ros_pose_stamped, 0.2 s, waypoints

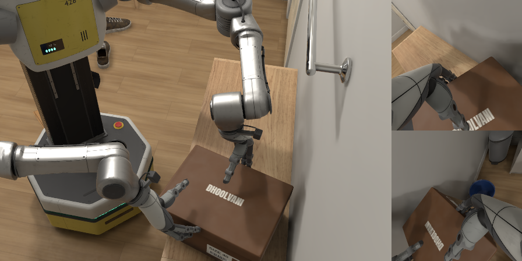R 768 42 174, -7 88 -47, 71 -29 -65, 104, tips 9 -10 133, 25 111 135, 7 113 135, -11 113 131. L 742 218 160, 34 -35 -87, 36 -81 47, 104, tips 9 10 133, 25 -113 135, 7 -113 135, -12 -114 131. Camera 1245 -277 1126, -54 38 -75, 56 83 2
right_pose: {position: {x: 0.7681, y: 0.0422, z: 0.1741}, orientation: {x: -0.784, y: -0.345, z: -0.171, w: 0.487}}
right_gripper: {position: 0.1037}
right_thumb: {thumb_x: 0.0087, thumb_y: -0.0101, thumb_z: 0.1330}
right_index: {index_x: 0.0251, index_y: 0.1112, index_z: 0.1351}
right_middle: {middle_x: 0.0069, middle_y: 0.1131, middle_z: 0.1350}
right_ring: {ring_x: -0.0113, ring_y: 0.1134, ring_z: 0.1313}
left_pose: {position: {x: 0.7420, y: 0.2181, z: 0.1600}, orientation: {x: 0.942, y: 0.221, z: 0.131, w: 0.216}}
left_gripper: {position: 0.1037}
left_thumb: {thumb_x: 0.0087, thumb_y: 0.0101, thumb_z: 0.1330}
left_index: {index_x: 0.0251, index_y: -0.1131, index_z: 0.1346}
left_middle: {middle_x: 0.0069, middle_y: -0.1135, middle_z: 0.1352}
left_ring: {ring_x: -0.0116, ring_y: -0.1135, ring_z: 0.1308}

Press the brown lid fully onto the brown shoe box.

right_pose: {position: {x: 0.7635, y: 0.0499, z: 0.1723}, orientation: {x: -0.776, y: -0.350, z: -0.166, w: 0.497}}
right_gripper: {position: 0.0907}
right_thumb: {thumb_x: 0.0088, thumb_y: -0.0099, thumb_z: 0.1331}
right_index: {index_x: 0.0255, index_y: 0.0979, index_z: 0.1381}
right_middle: {middle_x: 0.0073, middle_y: 0.1101, middle_z: 0.1364}
right_ring: {ring_x: -0.0114, ring_y: 0.1130, ring_z: 0.1314}
left_pose: {position: {x: 0.7431, y: 0.2126, z: 0.1595}, orientation: {x: 0.940, y: 0.220, z: 0.132, w: 0.225}}
left_gripper: {position: 0.0922}
left_thumb: {thumb_x: 0.0091, thumb_y: 0.0103, thumb_z: 0.1333}
left_index: {index_x: 0.0240, index_y: -0.1042, index_z: 0.1373}
left_middle: {middle_x: 0.0057, middle_y: -0.1021, middle_z: 0.1367}
left_ring: {ring_x: -0.0117, ring_y: -0.1130, ring_z: 0.1310}
